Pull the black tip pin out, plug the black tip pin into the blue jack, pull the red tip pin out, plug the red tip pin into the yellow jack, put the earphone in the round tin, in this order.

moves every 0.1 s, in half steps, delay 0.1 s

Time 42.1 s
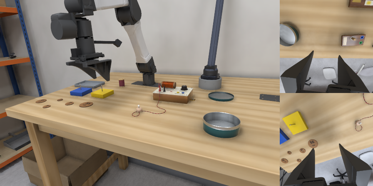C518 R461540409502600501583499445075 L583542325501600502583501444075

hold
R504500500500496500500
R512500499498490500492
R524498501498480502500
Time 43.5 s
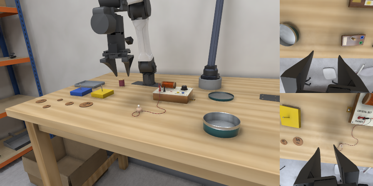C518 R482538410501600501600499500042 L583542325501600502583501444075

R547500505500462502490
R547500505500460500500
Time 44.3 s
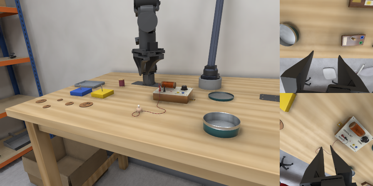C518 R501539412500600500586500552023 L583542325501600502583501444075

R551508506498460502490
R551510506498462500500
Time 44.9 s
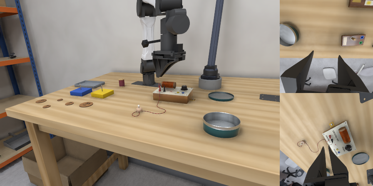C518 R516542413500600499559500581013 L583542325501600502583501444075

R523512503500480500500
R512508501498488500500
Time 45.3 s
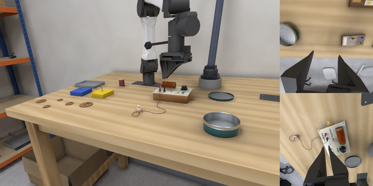C518 R521544414501600500548500588013 L583542325501600502583501444075

hold
hold
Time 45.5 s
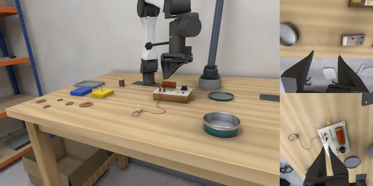C518 R522545414500600499546501589013 L583542325501600502583501444075

R500506498500494498500
R502512500502490496500
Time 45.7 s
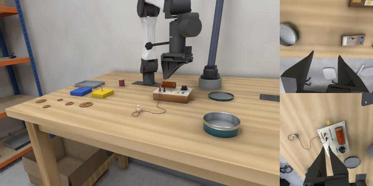C518 R522545414500600499546501589013 L583542325501600502583501444075

R502516500502486496500
R500518500502484496500
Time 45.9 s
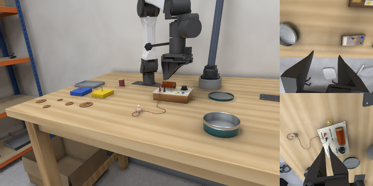C518 R522546414501600500543500590013 L583542325501600502583501444075

R500524500502486498500
R500526500502492498500
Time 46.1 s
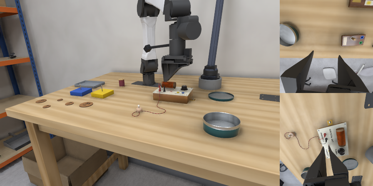C518 R522548414502600501538499592013 L583542325501600502583501444075

R500522500
R500516502
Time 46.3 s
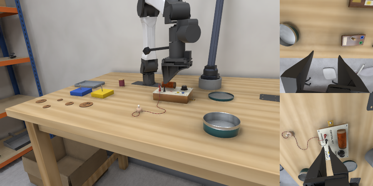C518 R522550414503600501536498593013 L583542325501600502583501444075

hold
hold
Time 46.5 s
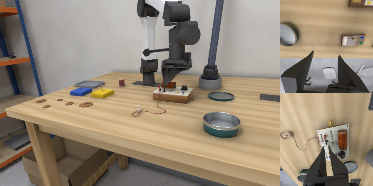C518 R522551414503600501535498594013 L583542325501600502583501444075

R502504500
hold
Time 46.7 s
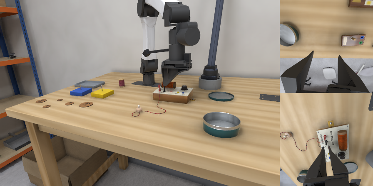C518 R522551414503600501536498593013 L583542325501600502583501444075

R500506500
R496512500
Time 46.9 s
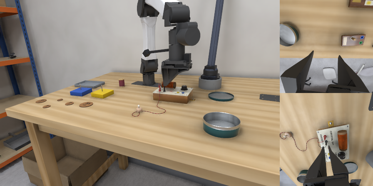C518 R522551414503600501535498594013 L583542325501600502583501444075

R490518503502502498500
R491524505
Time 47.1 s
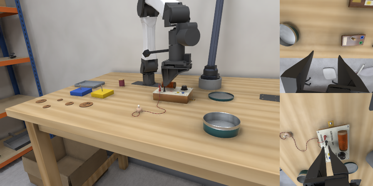C518 R522552414503600501535498594013 L583542325501600502583501444075

R493524505
R496518502
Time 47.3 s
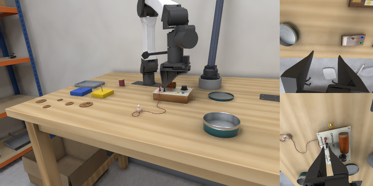C518 R521554415503600501536497593013 L583542325501600502583501444075

R498514500
hold
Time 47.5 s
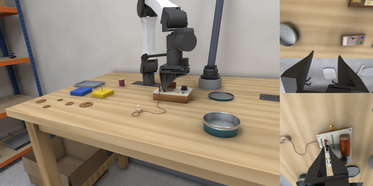C518 R520556415503600501536498593013 L583542325501600502583501444075

hold
hold
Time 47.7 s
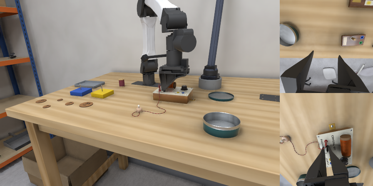C518 R520556415503600501537498593013 L583542325501600502583501444075

R500504502502500500486
hold
hold
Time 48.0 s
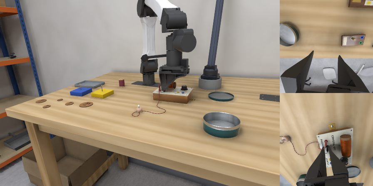C518 R520556415503600502536497593005 L583542325501600502583501444075

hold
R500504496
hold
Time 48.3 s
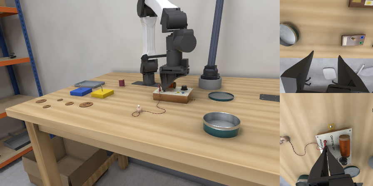C518 R520556415503600502536497593003 L583542325501600502583501444075

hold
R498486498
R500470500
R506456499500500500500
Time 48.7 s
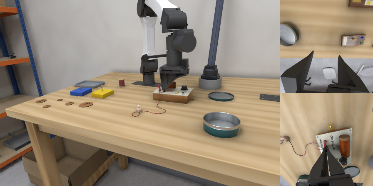C518 R520556415503600502536497593003 L583542325501600502583501444075

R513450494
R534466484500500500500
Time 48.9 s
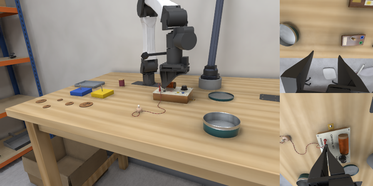C518 R521553415503600503536496593004 L583542325501600502583501444075

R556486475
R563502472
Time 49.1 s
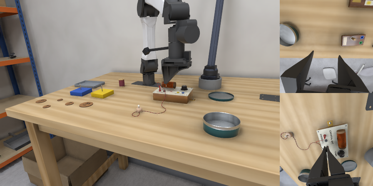C518 R524549414504600502536496593005 L583542325501600502583501444075

R559506475502500502500
R546508477
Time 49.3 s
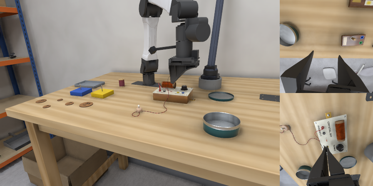C518 R530549411504600503536496593003 L583542325501600502583501444075

R536510478498500500500
R522512485
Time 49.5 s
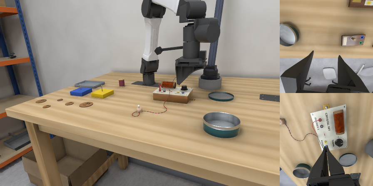C518 R535549408503600503536496593003 L583542325501600502583501444075

R515512492
R507508495
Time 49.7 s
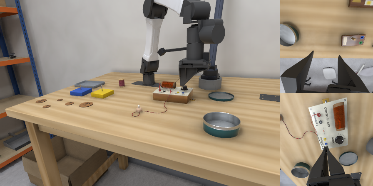C518 R537551407503600502536497593003 L583542325501600502583501444075

R504504496
hold
